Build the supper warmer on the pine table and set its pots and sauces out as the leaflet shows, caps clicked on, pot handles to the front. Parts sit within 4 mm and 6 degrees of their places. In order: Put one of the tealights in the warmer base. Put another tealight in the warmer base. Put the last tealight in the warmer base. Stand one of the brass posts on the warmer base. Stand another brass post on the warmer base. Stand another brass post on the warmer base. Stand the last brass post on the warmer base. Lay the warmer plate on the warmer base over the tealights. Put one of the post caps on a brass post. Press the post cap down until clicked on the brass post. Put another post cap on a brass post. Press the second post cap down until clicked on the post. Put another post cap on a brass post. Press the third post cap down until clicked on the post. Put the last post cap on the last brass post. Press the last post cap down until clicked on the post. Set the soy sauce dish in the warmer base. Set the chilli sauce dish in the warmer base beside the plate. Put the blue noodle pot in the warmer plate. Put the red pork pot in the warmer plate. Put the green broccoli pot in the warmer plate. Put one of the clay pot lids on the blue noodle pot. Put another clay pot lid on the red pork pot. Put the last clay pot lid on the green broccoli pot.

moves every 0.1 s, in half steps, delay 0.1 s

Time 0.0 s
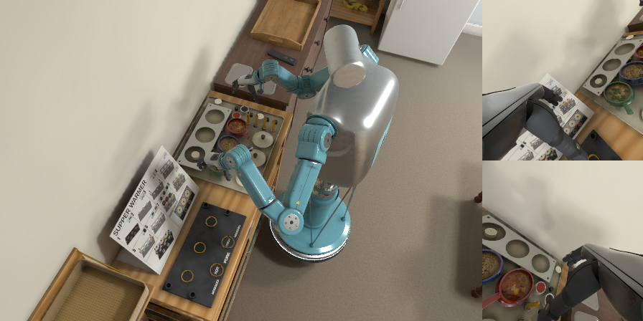C557 R511841559500600500414500550096t515488623i521606624m504606625e581839573 L481831449500600500586500450096t515512623i521394624m504394625e546819392

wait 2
L500502504
L499504513503500499500
L498504523505502498500e489510510
L496506531508502497500e484514517
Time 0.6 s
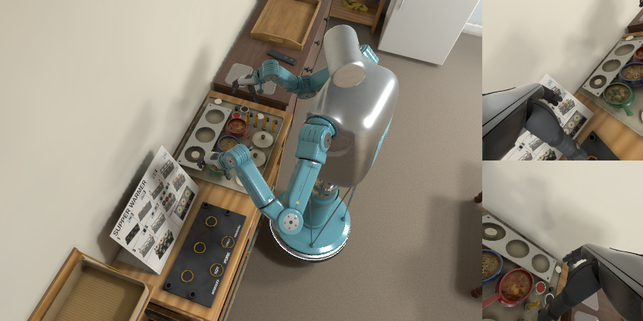C557 R511841559500600500414500550096t515488623i521606624m504606625e581839573 L481831450500600501586500449096t515512623i521394624m504394625e545818392

L497508540509502495500e478516519
L498510547510502493500e475514521
L498510556511504494500e471516524
L498508565511506494500e468514527
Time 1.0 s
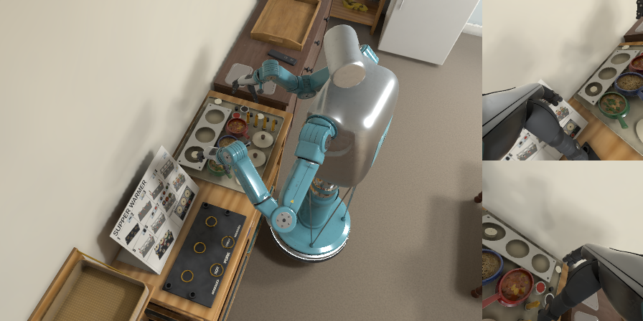C557 R511841559500600500414500550096t515488623i521606624m504606625e581839573 L480833460504600507585500448096t515512623i521394624m504394625e541821395

L500506572511506494500e463514532
L501502578511506494500e459512536
L503502583511508494500e456510539
L506500587509510495500
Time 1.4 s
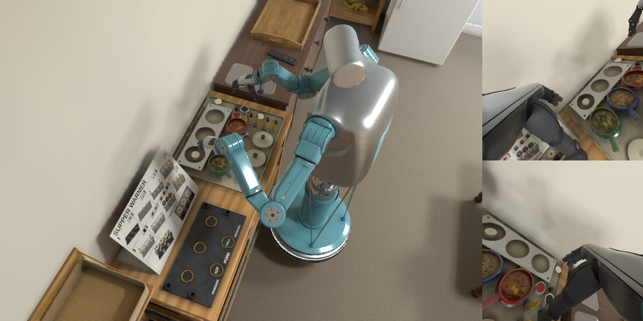C557 R511841559500600500414500550096t515488623i521606624m504606625e581839573 L481834475509599515583501444096t515512623i521394624m504394625e533824402

L510496588508510497500
L512494587506510496500e451494544
L516494585503510497500e451486544
L516494580501510498500e452480542
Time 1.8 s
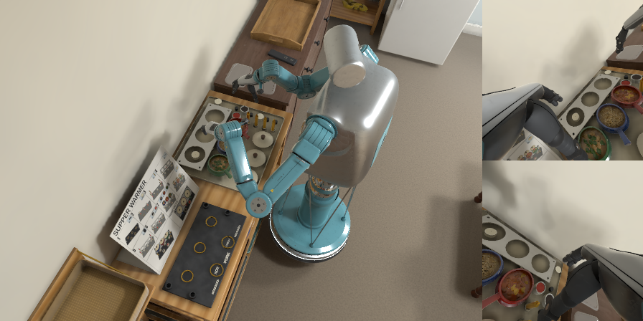C557 R511841559500600500414500550096t515488623i521606624m504606625e581839573 L483833494513598518579501438096t515512623i521394624m504394625e522824411

L518494576499508502500e452476542
L518494570498508504500e454470538
L517494563497508503500e457464535
L513496552494506504500e463460533
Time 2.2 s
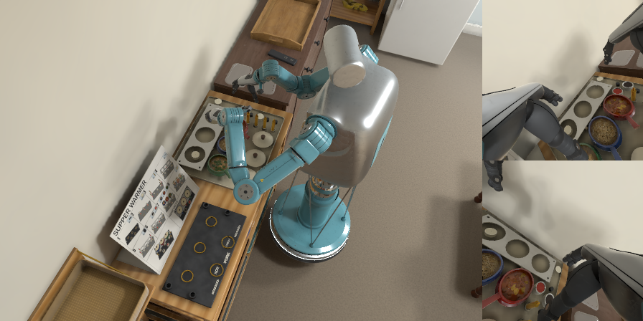C557 R511841559500600500414500550096t515488623i521606624m504606625e581840573 L486832509513598515575501434096t515512623i521394624m504394625e512818420

L510498544493504506500e466458531
L509500537492502507500e470458528
L506500529492500507500e473458525
L502500523492500507500e477458520
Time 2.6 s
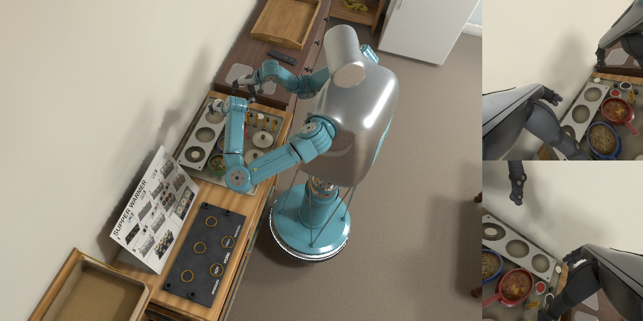C557 R511841559500600500414500550096t515488623i521606624m504606625e581839573 L488832517510599510573500432096t515512623i521394624m504394625e504810427

L499502517492500507500e481460518
L497502512492500507500e484464515
L495502506492498507500e488468512
L496500505495498506500e491472509
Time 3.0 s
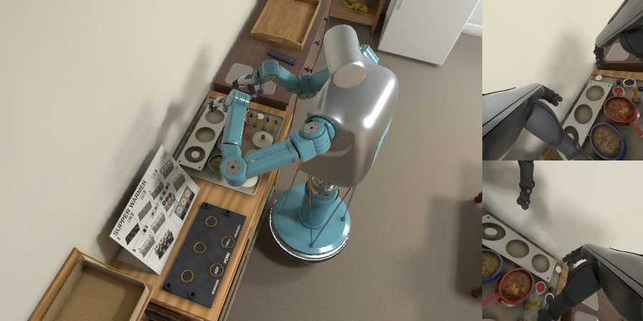C557 R511841559500600500414500550096t515488623i521606624m504606625e581839573 L488832521504600503573499432096t515512623i521394624m504394625e500802431

L495500502496498505500
L495500502497498503500e494482504
hold
L498500499499500502500
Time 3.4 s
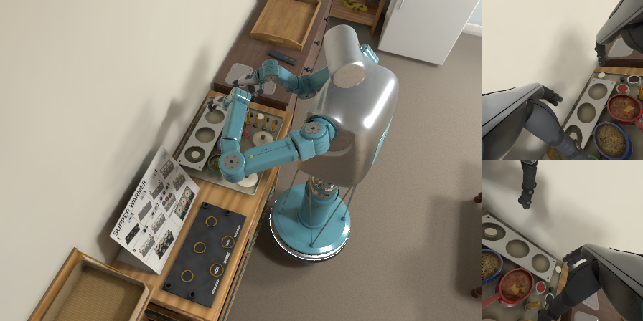C557 R511841559500600500414500550096t515488623i521606624m504606625e581839573 L487832521501600500574500433096t515512623i521394624m504394625e498797432

hold
hold
hold
Re499496511
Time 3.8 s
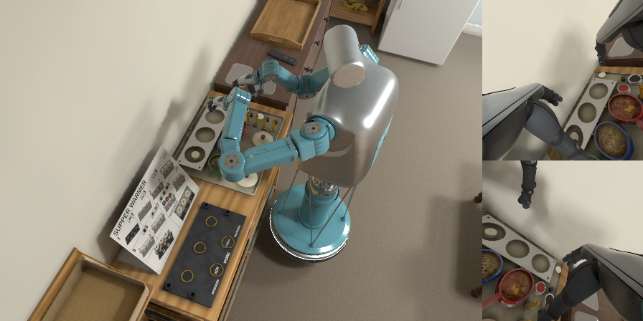C557 R511841559500600500414500550096t515488623i521606624m504606625e581839573 L486832521500600500574500433096t515512623i521394624m504394625e498796432

Re494480541
Re490464570
Re488452583
R500500500e487444580
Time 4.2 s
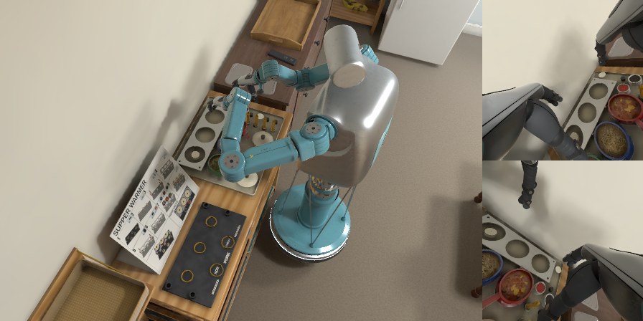C557 R511841559500600501414500550096t515488623i521606624m504606625e580836580 L486832521500600500574500433096t515512623i521394624m504394625e498796432

Re488436574
Re489430567
Re489422561
Re489418552
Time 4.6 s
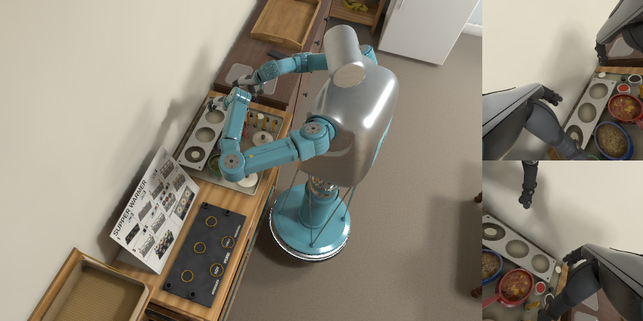C557 R511841558500600501414500550096t515488623i521606624m504606625e577823596 L486832521500600500574500433096t515512623i521394624m504394625e498796432

Re490414546
Re489416537
Re494444522
hold
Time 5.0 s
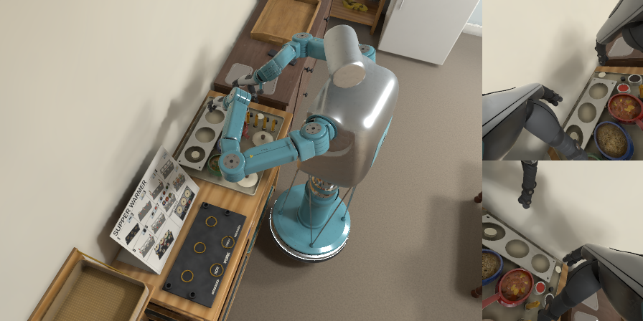C557 R511841559500600500414500550096t515488623i521606624m504606625e574805605 L486833521500600500574500433096t515512623i521394624m504394625e498796432

R500500500
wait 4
Li501500500m501500500
Li502500500
Lm502500500
Li502500500
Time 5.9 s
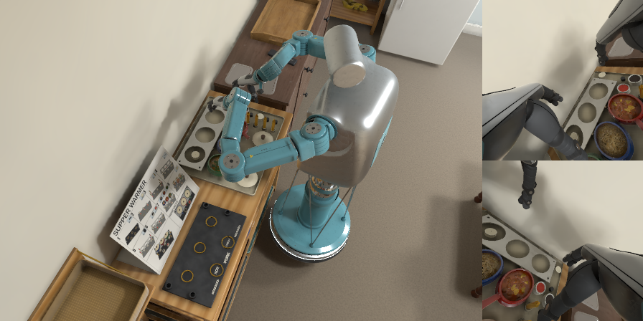C557 R511841559500600500414500550096t515488623i521606624m504606625e574803606 L486832521500600500574500433096t515512623i523395624m505394625e498796432

hold
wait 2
R510496511 L490506498500498500500t500498501i500505501m500502500
R522492528500498500500 L476516495t500493501i500511501m500508500
R541486550 L457528489500496500500t500488501i500514501m500512500
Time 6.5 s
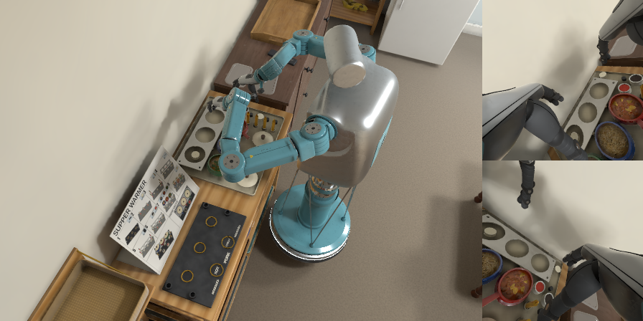C557 R512840560500600500414500550096t515488623i521606624m504606625e575803607 L485833521500600500575500434096t515511623i524398625m506395625e498797432

R557480568500496500500 L439542485500494500500t500487501i500512500m500512500
R572474586500496500500e591480575 L423560480500492500500t500490501i500504500m500512500
R583472598500494500500e612474578 L415578478500490500500i500504500m500505500
R588470605501494498500e629472573 L418592477502490501500t500497498m500505500
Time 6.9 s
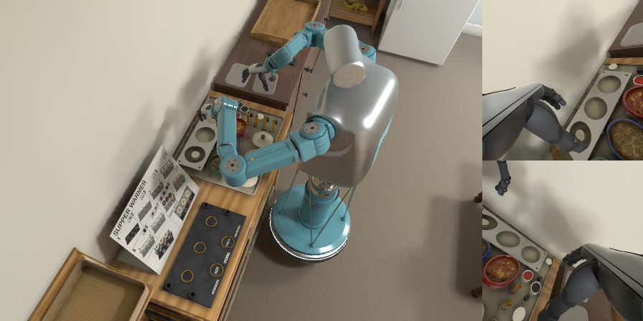C557 R524836575499600500412499548096t515488623i521606624m504606625e588801619 L471843517501600500578499437072t515497626i524410626m506410625e500799429

R590470606499494497500e642470559 L425604481502490501500t500502500
R590468606499494497500e653466545 L440612483501492503500t500489500i499509500m500509499
R590468606500494500500e659462527 L455616488499494502500t500498500i500501500m500501500
R590470606500494500500e661460509 L474606495t500491500i500503500m500504500
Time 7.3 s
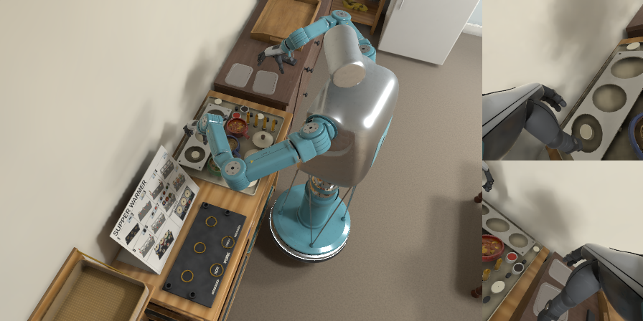C557 R543829597500600500410500543096t515488623i521606624m504606625e617795632 L457865513501600500582499442062t515493625i523416626m506416625e501806430

R592468602e659456490 L486590498t500502499i500496499m500497500
R599468596501496498500 L496564500i500497500
R607468589501494498500 L500542500
R610470586500494500500 L500520500t500502500
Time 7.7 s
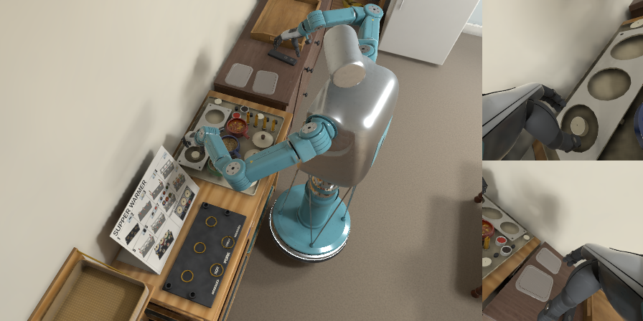C557 R562823618500600500408500540096t515488623i521606624m504606625e651786631 L454882513501600500582499443063t515492624i524413625m506414625e503814434

R609470583500496500500
R598474574500496500500
R582478562498496499500e564482448
R558484547499496497500e537498468
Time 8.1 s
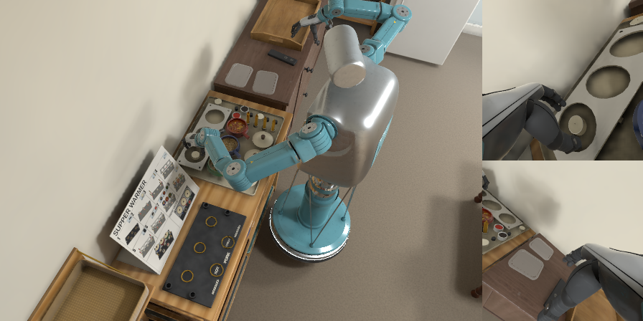C557 R584817634499600500407499537096t515488623i521606624m504606625e676777618 L454883513500600500582500443065t515493625i524413626m506414625e503815435

R539488531
R519494516
hold
hold
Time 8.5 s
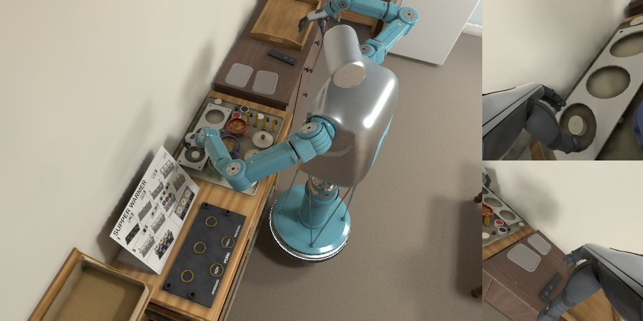C557 R591815640500600500406500535096t515488623i521606624m504606625e682776613 L454883513500600500582500443065t515493625i524413626m506414625e503815435

R500502500500500500500
hold
hold
L500504500t500496500i500504500m500505501
L498510499
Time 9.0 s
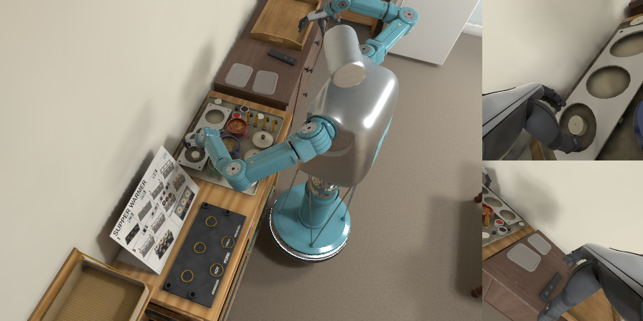C557 R591815640500600500406500535096t515488623i521606624m504606625e682776613 L454883513500600500582500443065t515493625i524413626m506414625e503815435

L500522500t500496500i500504500m500505500
L500528500t500496500i500504500m500505500
L500532500t500496500i500504500m500505500
L500532500t500496500i500504500m500505500
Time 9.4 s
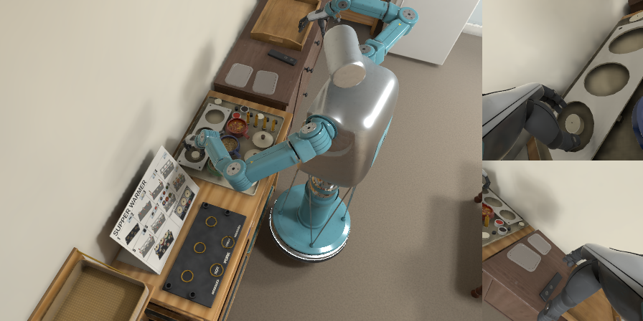C557 R591815640500600500406500535096t515488623i521606624m504606625e682776613 L454887513500600500582500443056t515489625i524417626m506419625e504817436

L500524500t500496500i500505500m500505500
L500516500t500496500i500505500m500505500
Lt500496500i500505500m500505500
Lt500496500i500506500m500505500
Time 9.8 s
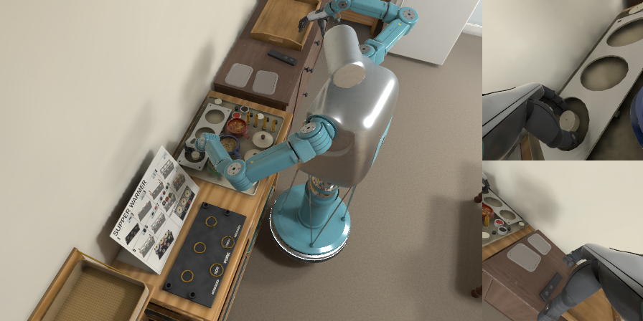C557 R591815640500600500406500535096t515488623i521606624m504606625e682776613 L454892513500600500582500443045t515484625i524423626m506426625e505819437

Lt500496500i500506500m500505500
Lt500495500i500506500m500505500
Lt500495500i500506500m500505500
Lt499500500i500506500m500501500
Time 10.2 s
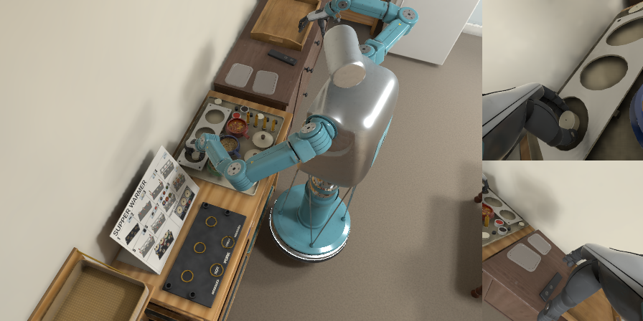C557 R591815640500600500406500535096t515488623i521606624m504606625e682776613 L454893513500600500582500443035t516480625i524430626m506431626e505819437

Lt500496499i500502499m500502499
Lt500490498i500503499m500504498
Lt501484497i499504498m500506498
Li499506498m500506498
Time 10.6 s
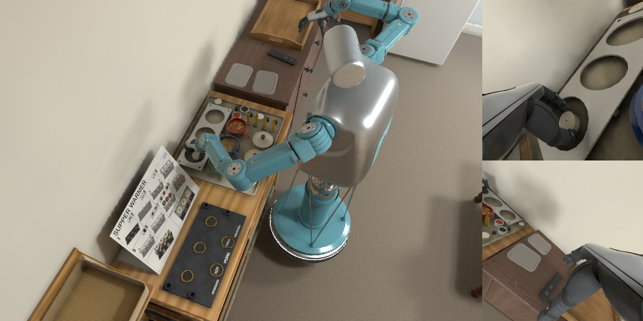C557 R591815640500600500406500535096t515488623i521606624m504606625e682776613 L454893513500600500582500443033t515480625i524432626m506432625e505819437

Lt501485497i499507498m500507497
hold
hold
L500484500t502486497m500507498
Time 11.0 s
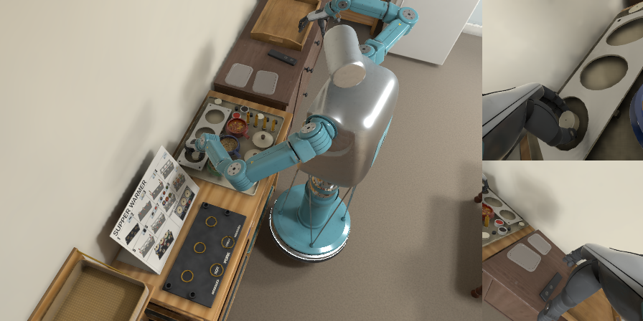C557 R591815640500600500406500535096t515488623i521606624m504606625e682776613 L454893513500600500582500443031t515479624i524432625m506433625e505819437

L501466498
L502440492e491468476
L506420483500498500500e491458463
L509408456500486500500e498452442
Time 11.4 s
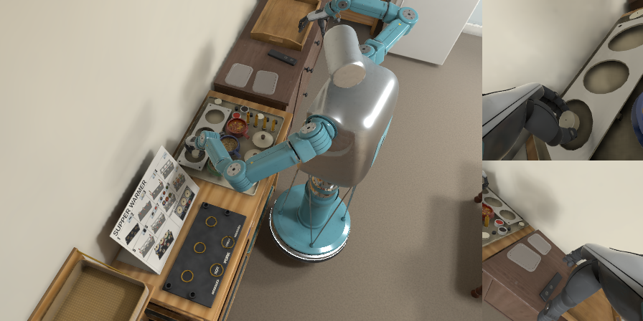C557 R591815640500600500406500535096t515488623i521606624m504606625e682776613 L454886512500600500582500443031t516478624i524432625m506433625e504816435

L518410427501474498500
L523428398501466498500
L526452382500464500500
L525476370498462499500
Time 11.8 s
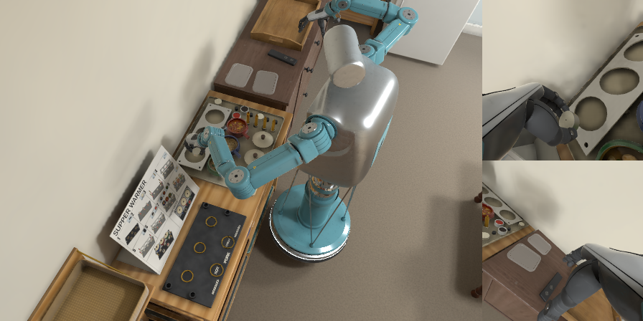C557 R591815640500600499406500535096t515488623i521606624m504606625e682776613 L458868498500600501590500456031t516478624i524432625m506433625e506806420

L522492367499460497500
L518504365499460497500
L516512366500462500500
L513520367498462499500
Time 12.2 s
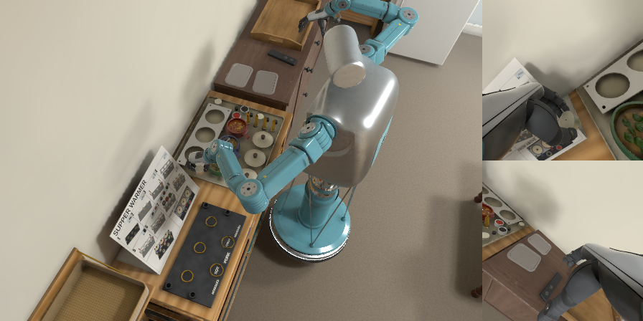C557 R591815640500600499406500535096t515488623i521606624m504606625e682776613 L463865471500600501599500483031t516478624i524432625m506433625e516797402

L508522367498462499500
L505524366498460499500
L502524367500460500500
L498524367500460500500
